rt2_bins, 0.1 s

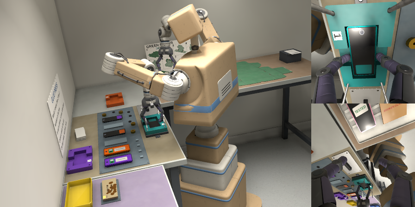R 372 -287 184, -6 23 -97, -97 -24 0, 68, tips 0 -43 146, 0 42 147. L 255 120 37, 0 0 -100, 77 64 0, 55, tips 0 36 146, 0 -36 147. Base. Camera -634 1449 810, 50 -77 -39, -86 -49 -12

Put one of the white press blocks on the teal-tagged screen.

0 128 128 128 128 128 128 116 128 128 128 128 128 128 128 128 128 128 128 128 129 128 128 128 128 128 128 128 128 128
